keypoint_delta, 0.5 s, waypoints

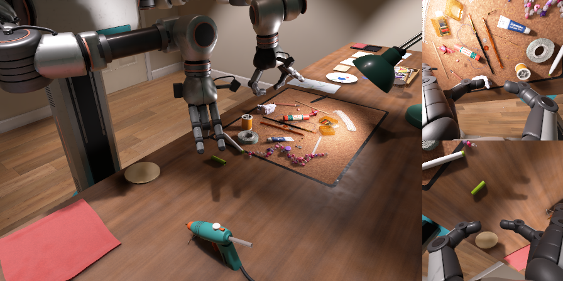R -29 371 639, 3 99 -12, 23 -13 -96, 30, tips 0 -28 129, 23 102 129, 0 20 130, -23 102 129. L 176 358 875, 15 99 8, -88 17 -45, 31, tips 0 28 128, 23 -103 129, 0 -20 131, -23 -103 129. Camera 475, -1 52 86, 100 2 0

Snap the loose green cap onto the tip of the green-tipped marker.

R540535532506500482442498503t500505499i500499500m500497499r500499500 L498534498512498503500499494t500495501i500501500m500504499r500501500
